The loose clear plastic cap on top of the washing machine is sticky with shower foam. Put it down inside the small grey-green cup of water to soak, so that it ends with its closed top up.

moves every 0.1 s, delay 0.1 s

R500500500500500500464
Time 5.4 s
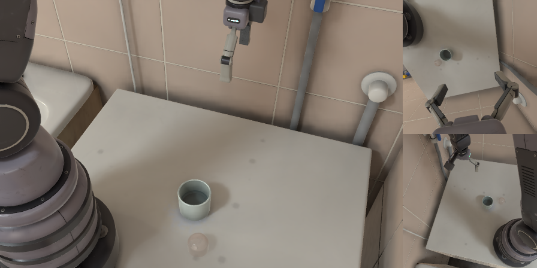C547 R515606386500600500532500595092

R498504495501501501500
R496510488501501503500
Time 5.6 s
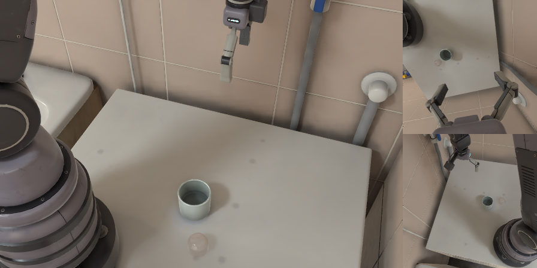C547 R515606386500600501532500595089

R494518480502502505500
R491525473503503507500
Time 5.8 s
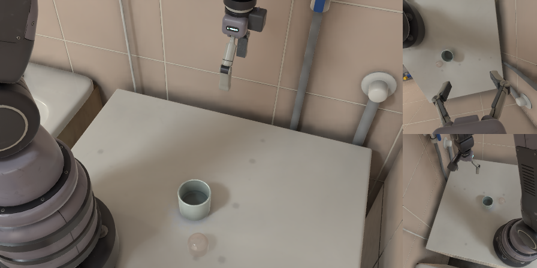C547 R514608383497600501533500594074

R489531466504503509500
R488534463504503510500
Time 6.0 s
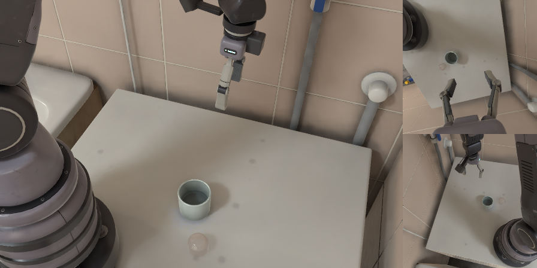C547 R512614377492600504535499594057

R488536462505504510500
R488537462505504510500
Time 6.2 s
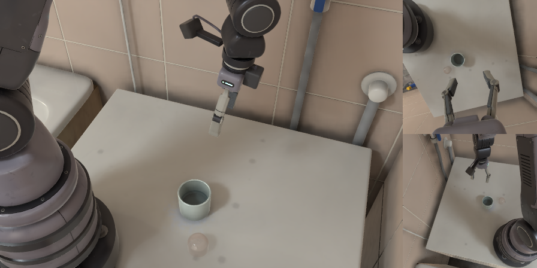C547 R509622369484598508538499593056

R488538463504504510500
R489538464504503510500
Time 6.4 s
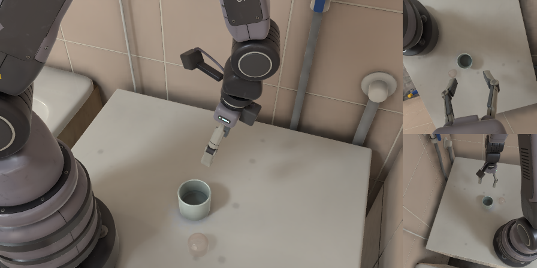C547 R507630361477597512541498591056

R489538466504503510500
R490539468504504510500
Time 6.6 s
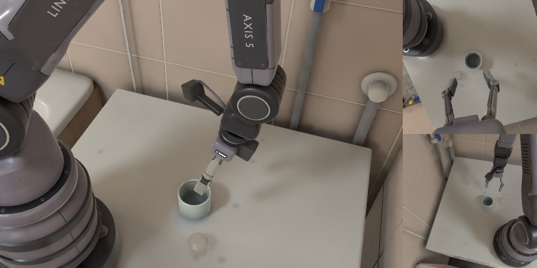C547 R505638353470594515543499590056

R491536474504503509500
R494530480503502507500
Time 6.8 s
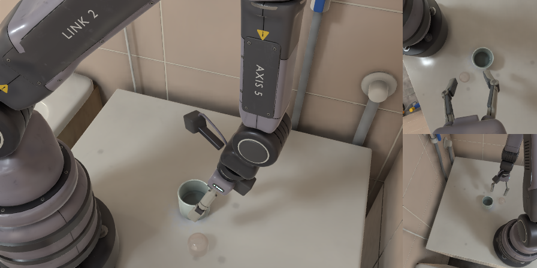C547 R503646347464591519546500589056

R496522487502502504500
R498515492501501503500
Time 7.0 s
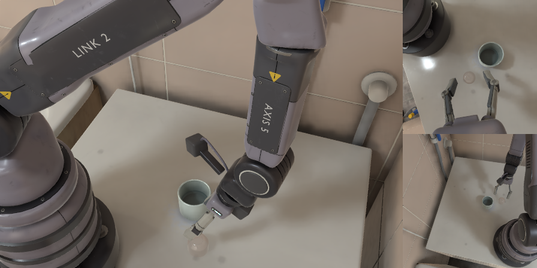C547 R502652343460589521547500588056

R499508496
hold
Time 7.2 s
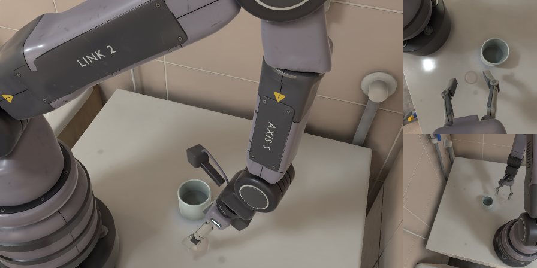C547 R501654342459588522548500588056

hold
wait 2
R501505500500501500500
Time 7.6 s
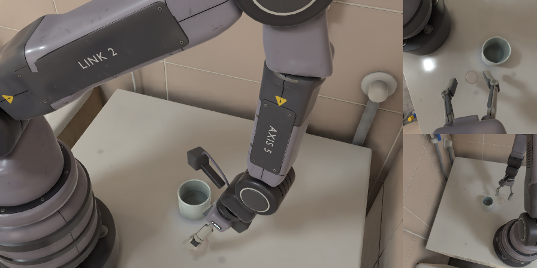C547 R501655341459588522547500588056

R502510499
R502514498
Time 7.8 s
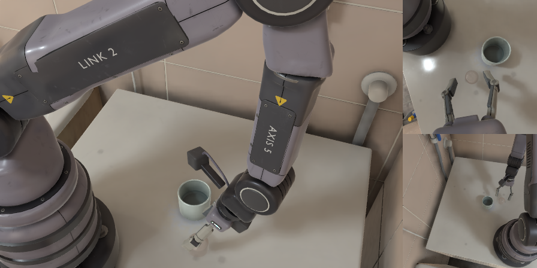C547 R502655341459588522548500588056

R501515499
R501514499
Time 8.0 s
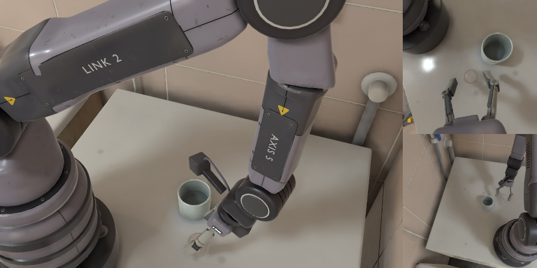C547 R502658341459588523548500588056

R501511500500500500473
R500507500
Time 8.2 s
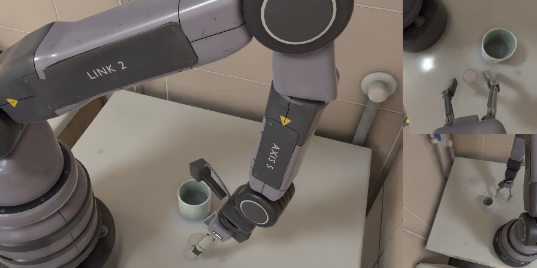C547 R502661341459588522548500588056

R500503500
R500501500
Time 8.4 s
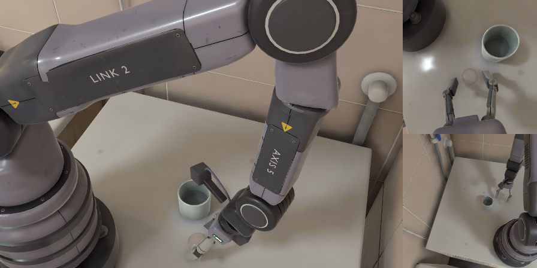C547 R502663341459588523548500588050

hold
hold
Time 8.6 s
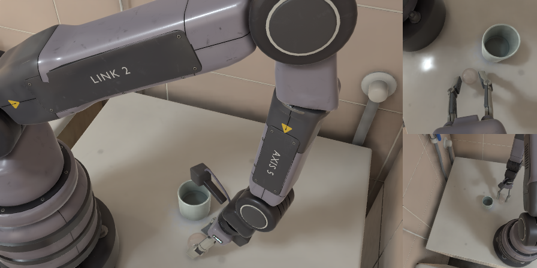C547 R502663341459588523548500588037

hold
R500495500500498500500
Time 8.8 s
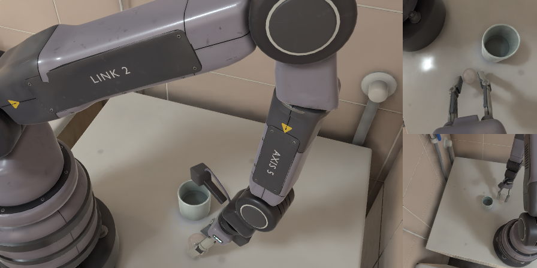C547 R502663341459588523548500588033

R499488500500495500500
R499479502500491500500
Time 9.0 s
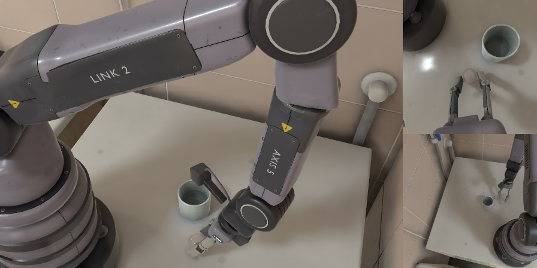C547 R502662341458588522547500588031

R500473505500488500500
R500467513500484500500
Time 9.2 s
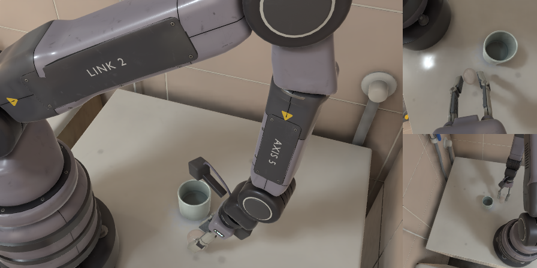C547 R502658341457588520542500591031

R499466521500482500500
R498475530500481500500
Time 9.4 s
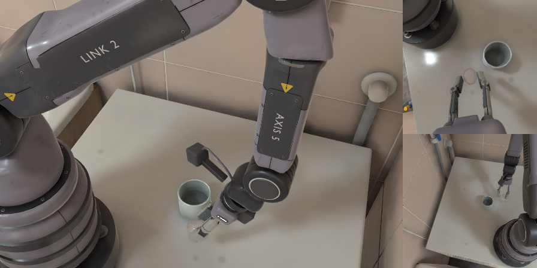C547 R502652343455588515532500595031

R498487536501482500500
R498498533501484500500
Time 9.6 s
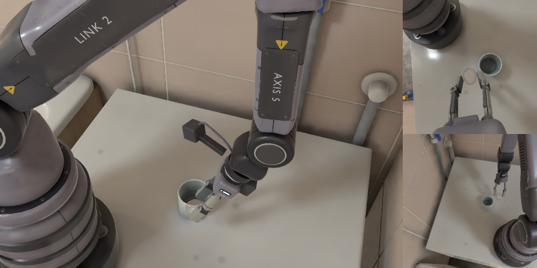C547 R501646349454588508518500598031

R498506526500488500500
R499508518500492500500
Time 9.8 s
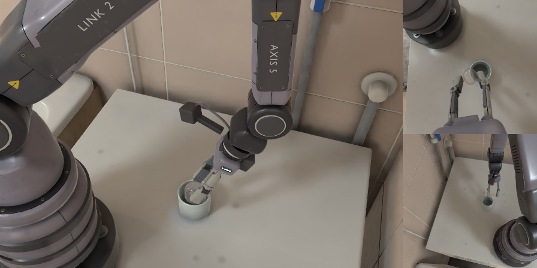C547 R501645357453588503506500600031

R500507510500495500500
R500504504
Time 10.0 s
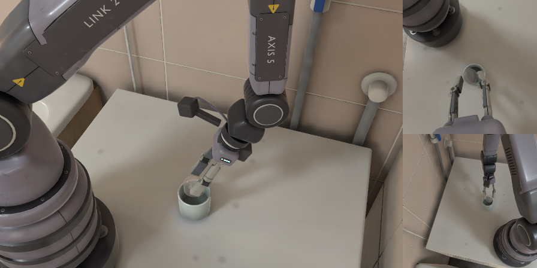C547 R501647361453588500500500600031

hold
hold
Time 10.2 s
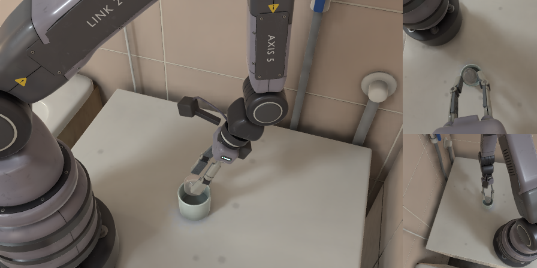C547 R500648362453588499498500600031

hold
hold
R500503500
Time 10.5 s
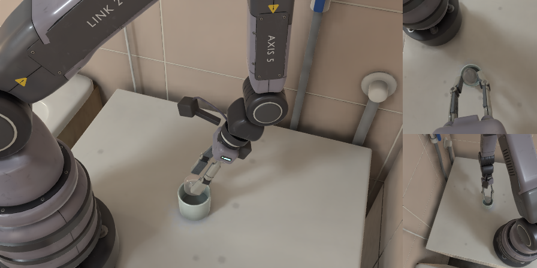C547 R500648362453588499498500600031

R499507500
R499510500
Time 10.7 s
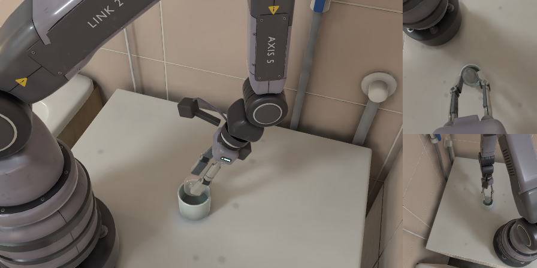C547 R500649362453588499498500600031

R500512500
R500511500
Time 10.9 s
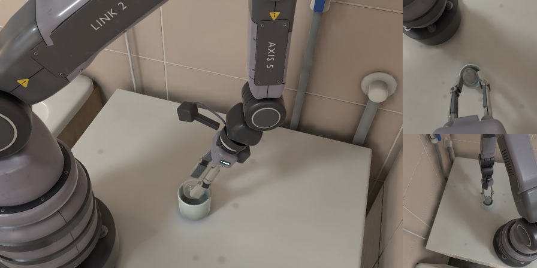C547 R500651362453588499498500600031

R500508500
R500505500
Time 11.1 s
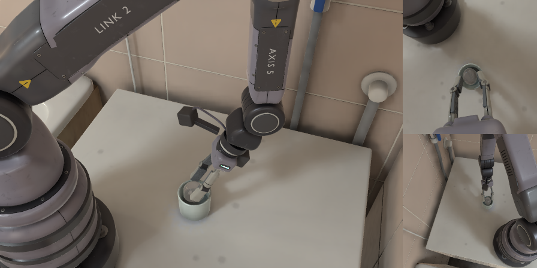C547 R500653362453588499498500600031

R500503501
hold
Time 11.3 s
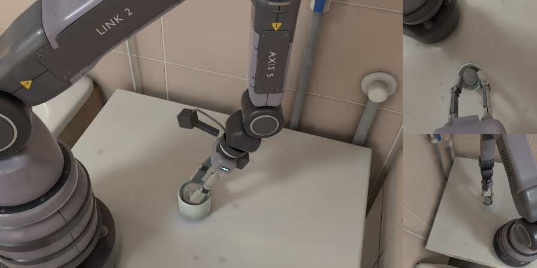C547 R500654362453588499498500600031

hold
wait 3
R500500499500500500504
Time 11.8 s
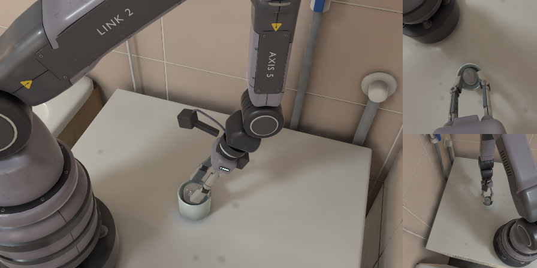C547 R500654362453588499498500600031

hold
R500500500
